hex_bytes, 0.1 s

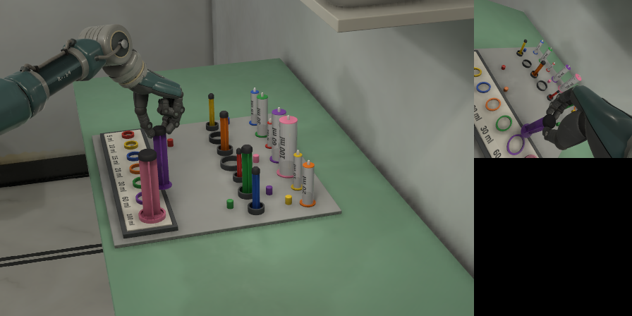R -161 639 1363, 1 100 0, 77 -1 63, 20, tips 15 28 124, 23 64 125, 7 63 125, -10 43 56, -22 42 51. Camera 805, -1 46 89, 100 2 0

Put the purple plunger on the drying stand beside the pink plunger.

7F67F4802800800800F2A800800800800800800800800800800800800800800800
